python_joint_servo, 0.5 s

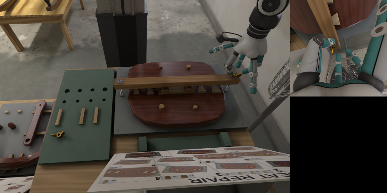R joints -46 56 83 0 41 -64, 488 443 968, 1 0 -100, -34 94 0, 40, tips 0 -29 147, 112 -36 129, 16 22 147, -17 22 146, -113 -37 129. Torso joints 867. Base. Camera 958 70 1435, -61 4 -79, 6 100 1
arm.servo_j([-0.804, 0.980, 1.441, -0.006, 0.713, -1.110])
arm.gripper.move(0.040)
arm.move_thumb(0.000, -0.029, 0.147)
arm.move_index(0.112, -0.036, 0.129)
arm.move_middle(0.016, 0.022, 0.147)
arm.move_ring(-0.017, 0.022, 0.146)
arm.move_little(-0.113, -0.037, 0.129)
torso.move(0.867)
base.move(0.000, 0.000, 0.000)

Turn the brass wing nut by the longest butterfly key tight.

arm.servo_j([-0.786, 0.983, 1.440, -0.004, 0.714, -1.126])
arm.move_index(0.113, -0.036, 0.129)
arm.move_ring(-0.017, 0.023, 0.146)
